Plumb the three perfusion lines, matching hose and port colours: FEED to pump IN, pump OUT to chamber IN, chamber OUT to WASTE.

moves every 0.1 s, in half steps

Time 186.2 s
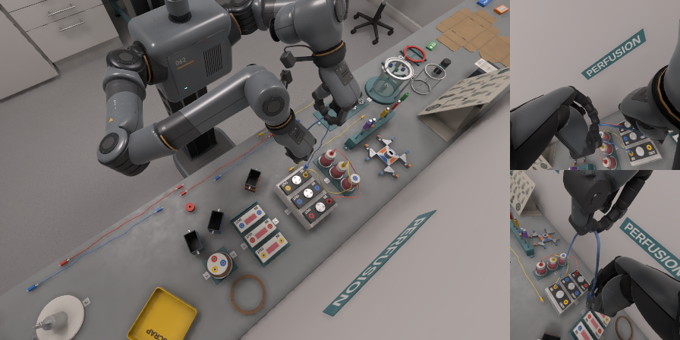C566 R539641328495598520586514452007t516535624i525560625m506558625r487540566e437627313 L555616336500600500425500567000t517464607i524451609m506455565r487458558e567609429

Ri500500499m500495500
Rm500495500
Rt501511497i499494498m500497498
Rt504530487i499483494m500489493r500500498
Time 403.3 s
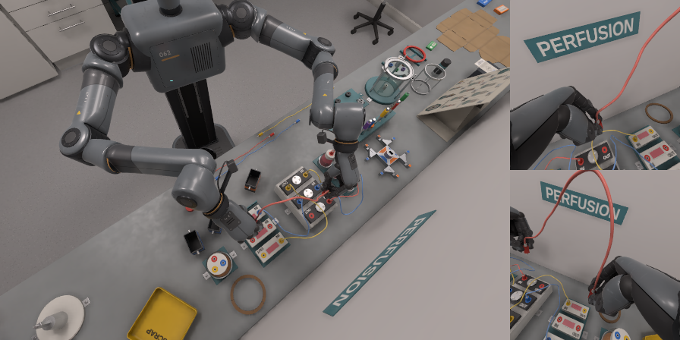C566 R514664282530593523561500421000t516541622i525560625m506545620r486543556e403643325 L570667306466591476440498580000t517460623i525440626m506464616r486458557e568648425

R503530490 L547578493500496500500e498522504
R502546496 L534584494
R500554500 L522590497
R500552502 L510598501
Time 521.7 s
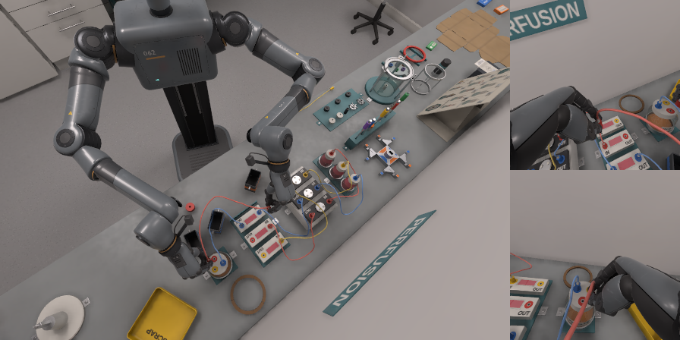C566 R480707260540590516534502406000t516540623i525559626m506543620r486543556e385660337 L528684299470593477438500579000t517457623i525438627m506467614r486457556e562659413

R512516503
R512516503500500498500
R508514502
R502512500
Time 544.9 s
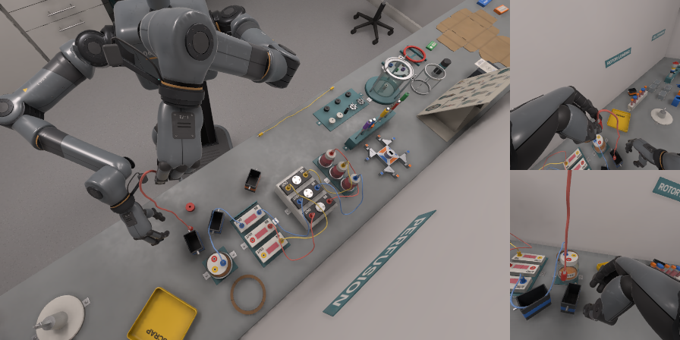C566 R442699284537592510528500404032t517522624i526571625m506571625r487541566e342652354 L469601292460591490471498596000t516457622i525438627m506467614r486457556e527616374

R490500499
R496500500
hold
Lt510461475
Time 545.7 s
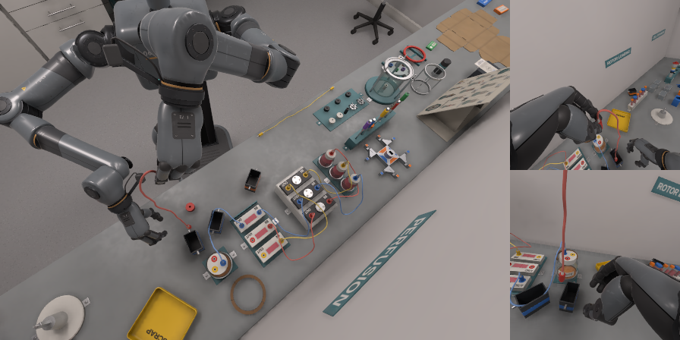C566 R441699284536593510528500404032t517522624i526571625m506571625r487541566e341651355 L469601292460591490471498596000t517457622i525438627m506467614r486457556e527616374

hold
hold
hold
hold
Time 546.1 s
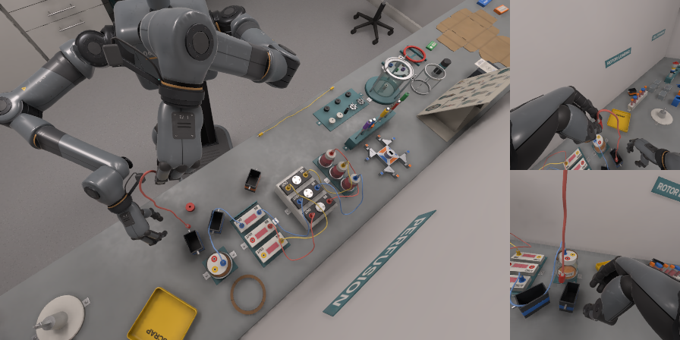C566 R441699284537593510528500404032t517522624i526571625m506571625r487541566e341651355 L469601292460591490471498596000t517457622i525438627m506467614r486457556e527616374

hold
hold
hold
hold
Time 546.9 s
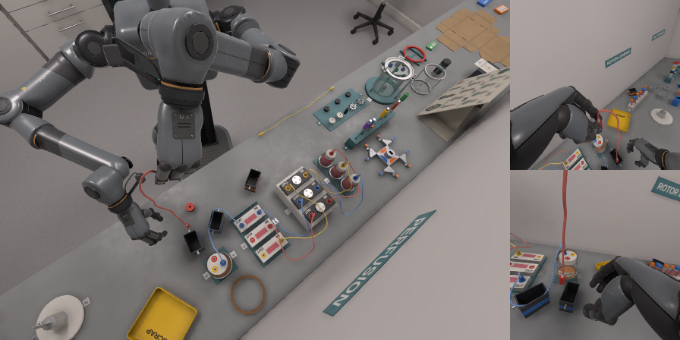C566 R441699284537593510528500404032t517522624i526571625m506571625r487541566e341651355 L469601292460591490471498596000t517457622i525438627m506467614r486457556e527616374

R510502499502498500500
R522506497504498498500
R538510496506496496500
R550512495508496496500
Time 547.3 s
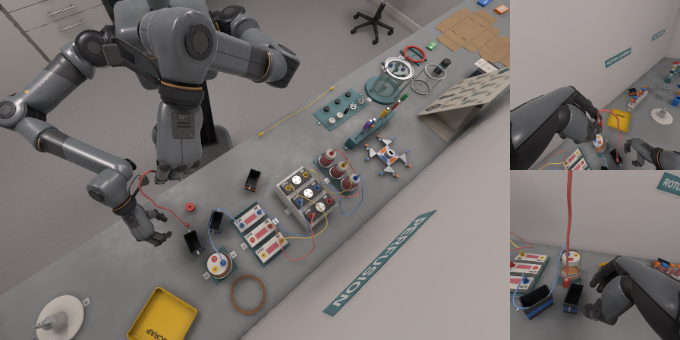C566 R446700284538592514530502405032t517522624i526571625m506571625r487541566e344654352 L469600292460591490471498596000t517457622i525438627m506467614r486457556e527616374

R554512499508496496500
R550506503504498496500
R540500506
R530498508
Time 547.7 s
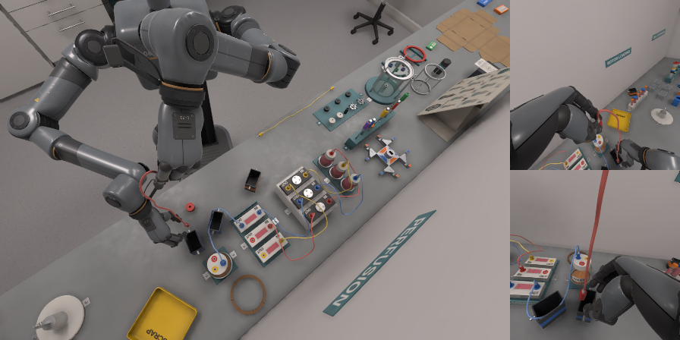C566 R457702284539590518532505405032t517522624i526571625m506571625r487541566e352657347 L469601292460591490471498596000t517457622i525438627m506467614r486457556e527616374

R520498507500500500500
R512498505
hold
hold
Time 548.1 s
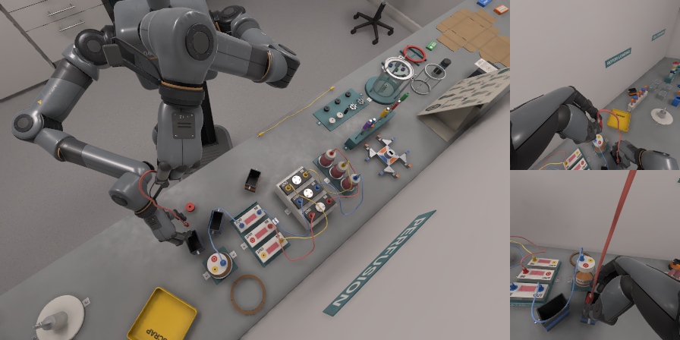C566 R460702285539590518532505405032t517522624i526571625m506571625r487541566e354658346 L469601292460591490471498596000t517457622i525438627m506467614r486457556e527616374

hold
R498500504t500507500i500495500m500495500
R498498506498500498500
R498498504i500495500m500495500
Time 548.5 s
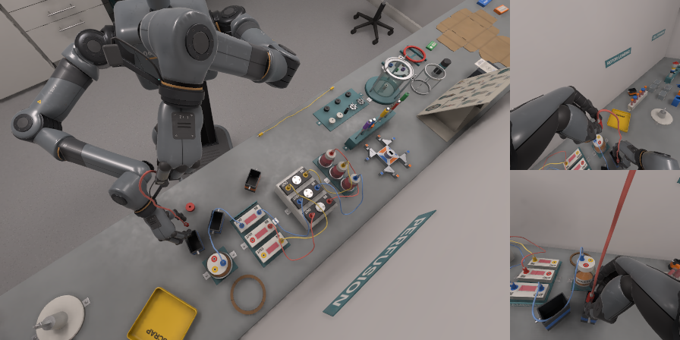C566 R459702286540590518532505405025t517527624i525568625m506568625r487541566e353658347 L469601292460591490471498596000t517457622i525438627m506467614r486457556e527616374

R498500502t500505500i500495500m500495500
Rt500504500i500495500m500495500
Rt500504500i499495500m500495500
Rt500505500i499495500m500495500
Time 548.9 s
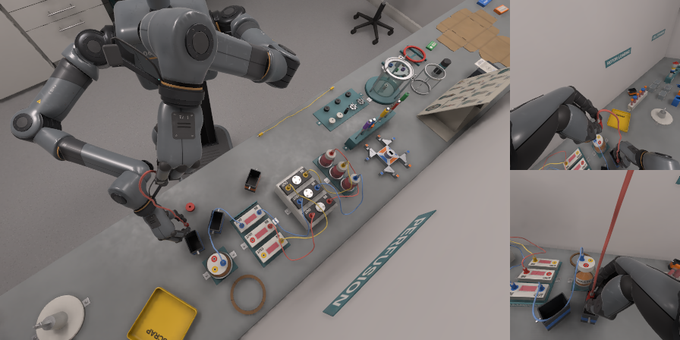C566 R459702286540590518532504405014t517532624i525562625m506562625r487541566e353658347 L469601292460591490471498596000t517457622i525438627m506467614r486457556e527616374

Rt499505500i499495500m500495500
Rt499505500i499494500m500495500
Rt500500499i500499500m500495500
Rm500495500
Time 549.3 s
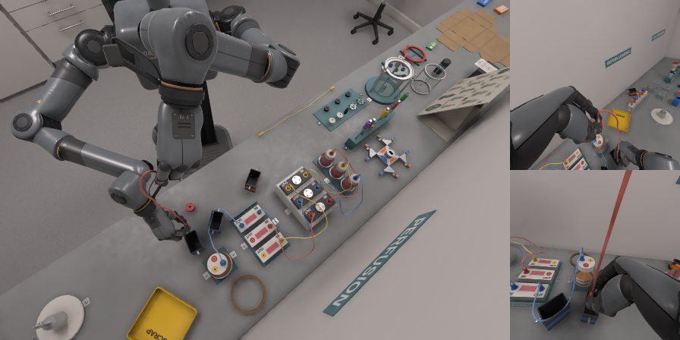C566 R459702286540590518532504405007t516534624i525559626m506556625r487541566e353658347 L469601292460591490471498596000t517457622i525438627m506467614r486457556e527616374

Rt501504499i500496499m500499500
Rt503524492i499486495m500492495r500500499
Rt506541480i498477490m500484489r500500497
Rt509549467i498470484m500479485
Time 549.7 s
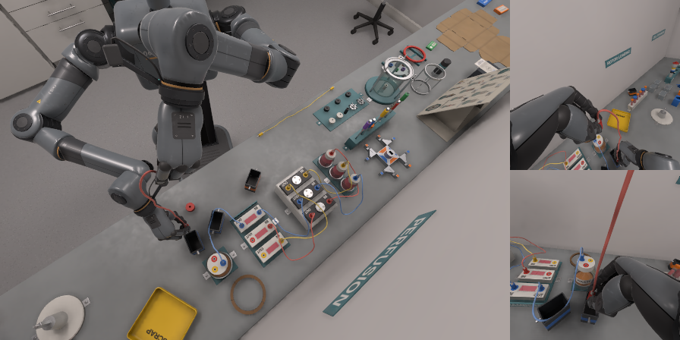C566 R459702286540590518532504405000t515539623i525560626m506548621r487541565e353658347 L469601292460591490471498596000t517457622i525438627m506467614r486457556e527616374

Rt510545469i497468483m500485489r500500497
Rt511544470i497467483r500500497
Rt511543471m500485490
R502498500i497466482r500500497 L502502500
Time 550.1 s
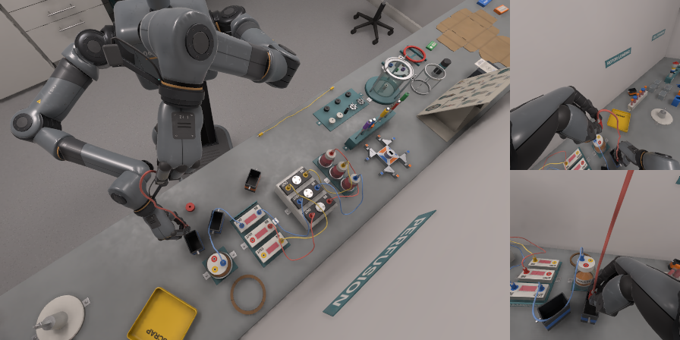C566 R459702286540590518532504405000t514541622i525560626m506547620r487541562e353658347 L469601292460591490471498596000t517457622i525438627m506467614r486457556e527616374

R504494496i497465482r500500497 L508508502
R509488489 L518518503500498500500
R517478479500498500500t511544471m500484490r500501497 L536534506500494500500e535520514
R526470471 L552548507500490500500
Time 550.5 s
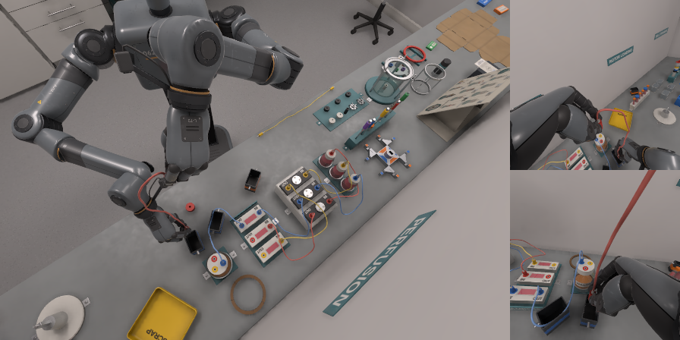C566 R461699283540590518532504406000t514541622i525560626m506547620r487541558e355658345 L473605292460591489469498595000t517457622i525438627m506467614r486457556e531619376

R530460464498500502500e536480476 L564560510500488498500
R532456460t512544471i497464481m500484489r500501499e542476474 L570568510500488498500
R533454458498498500500 L574572510500488498500
R535454458498498500500 L572572510500488498500
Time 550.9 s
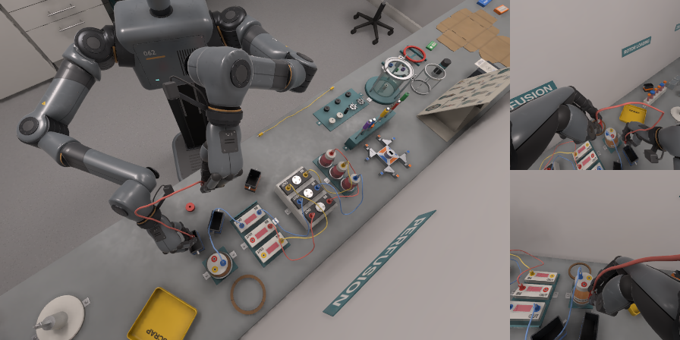C566 R468690275539590517533504406000t514541622i525560626m506546620r486542556e365653340 L488619294462591485460499592000t517457622i525438627m506467614r486457556e544629383

R535452458496500502500 L571572512500488498500
R533454458 L571572512500486498500
R530460460498498500500 L572572510502486498500
R530468464498498500500 L572572510502488498500
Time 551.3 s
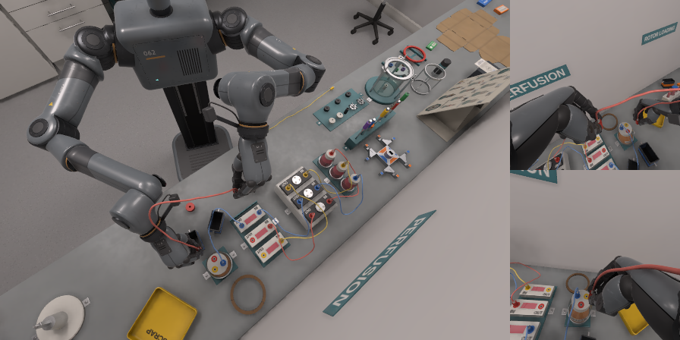C566 R475680265538591516534502406000t514541622i525560626m506546620r486542556e376649335 L505636296466592481451499587000t517457622i525438627m506467614r486457556e553639392

R524492471 L572572510500488498500
R515516479498500500500 L572572510500486496500e529526550
R507542488498500500500t511546468i497466483 L568572510500488496500e527520552
R502558496 L560574510500490498500
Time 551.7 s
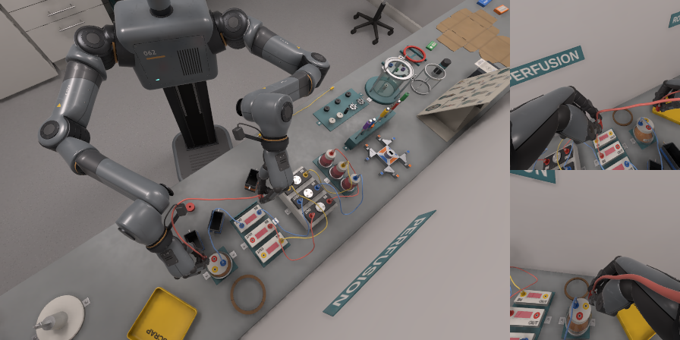C566 R479683260538591516535502406000t514541622i525560626m506546620r486542556e383649334 L521652298469593478443500582000t517457622i525438627m506467614r486457556e560645404

R500568500 L548582507500490500500
R498566500 L534588504
R500560500 L518586503500498498500
R500550500e502516504 L506582502500498498500
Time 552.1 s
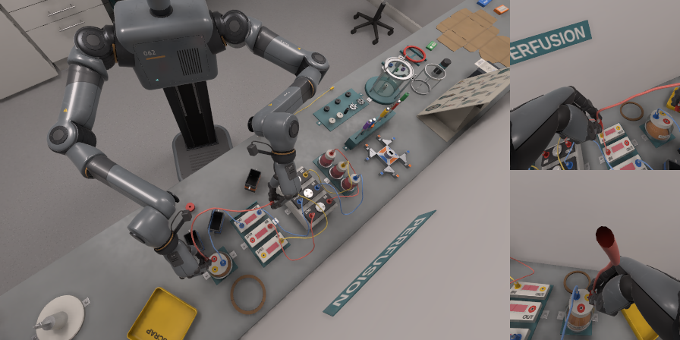C566 R479697260538591516535501406000t514541622i525560627m506547621r486542556e384656336 L529671299471593477439501579000t517457622i525438627m506467614r486457556e562652411

R498540500 L500566500
R498530500 L498550500
R500520500 L498532500
R500514502 L500520500
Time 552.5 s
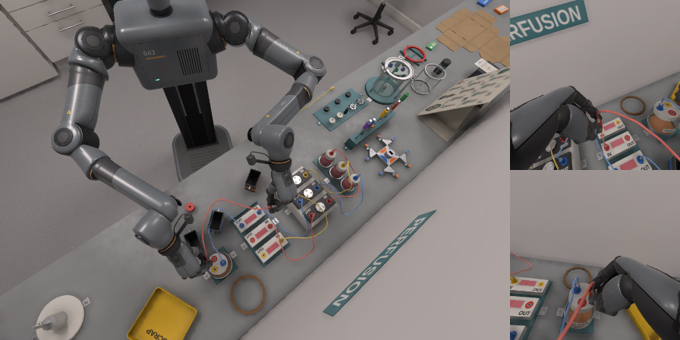C566 R479704260538591515535501406000t514541622i525560627m506547621r486542556e384658336 L529682299471593477438501579000t517457622i525438627m506467614r486457556e562657413

R500506502 L500508502
hold
hold
hold
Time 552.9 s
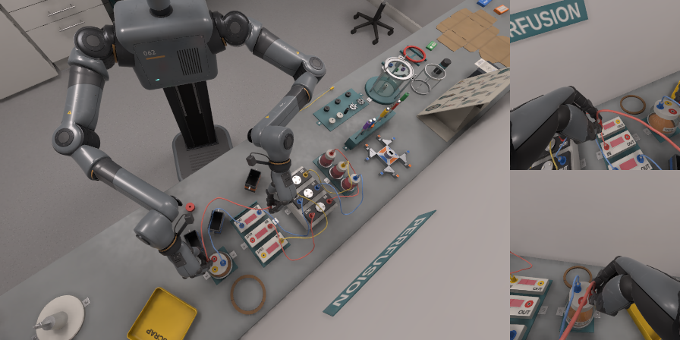C566 R479705260538591515535501406000t514541622i525560627m506547621r486542556e384659336 L529683299471593477438501579000t517457622i525438627m506467614r486457556e562658413

hold
hold
L500500500
hold
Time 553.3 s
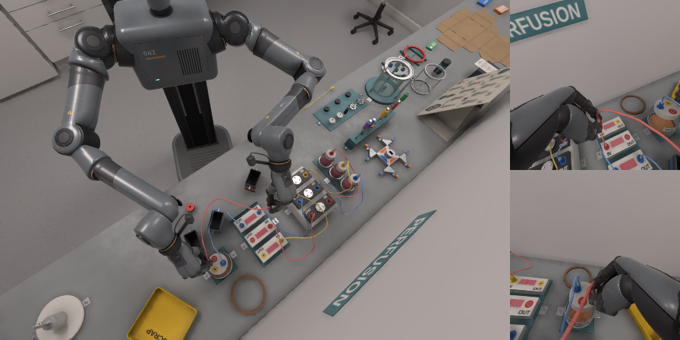C566 R479705260538591515535501406000t514541622i525560627m506547621r486542556e384659336 L529683299471593477438501579000t517457622i525438627m506467614r486457556e562658413

hold
hold
R506504502498500498500
R512508507496500496500
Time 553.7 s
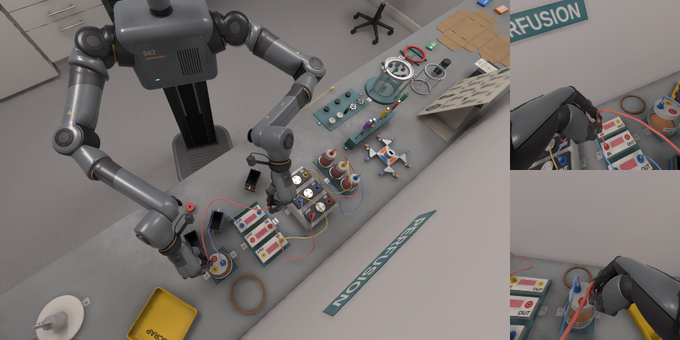C566 R480706260539591515534501406000t514541622i525560627m506547621r486542556e384659337 L529683299471593477438501579000t517457622i525438627m506467614r486457556e562658413

R515512509496500494500
R513514509496500494500
R508512506496500496500
R504510502
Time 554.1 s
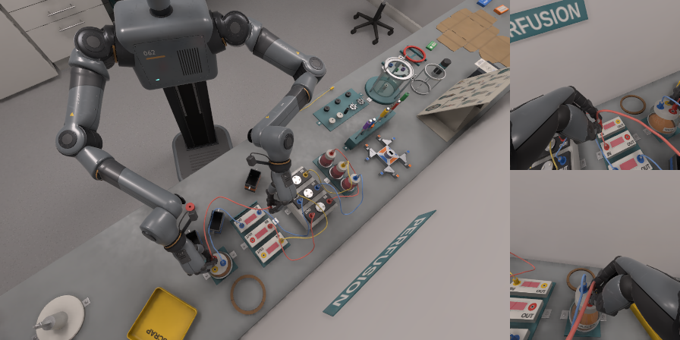C566 R483708262542590512535497406000t514541622i525560627m506547621r486542556e384662338 L529684299471593477438501579000t517457622i525438627m506467614r486457556e562658413

R500512500
R500514502 Lt509461476
R500516502
R498520504
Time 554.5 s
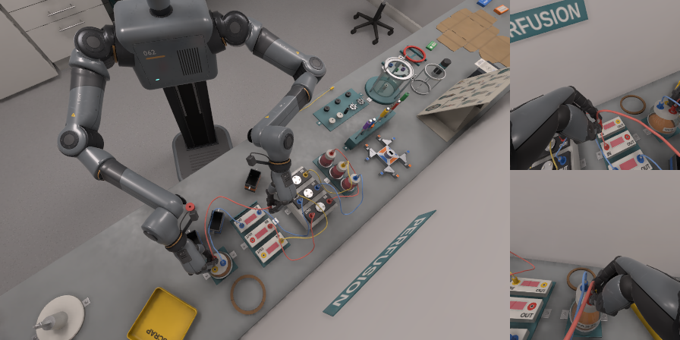C566 R483710262543590512534496406000t514541622i525560627m506547621r486542556e384663338 L529683299471593477438501579000t517457622i525438627m506467614r486457556e562658413

R498524502
R498530500
R498532500
R498534500
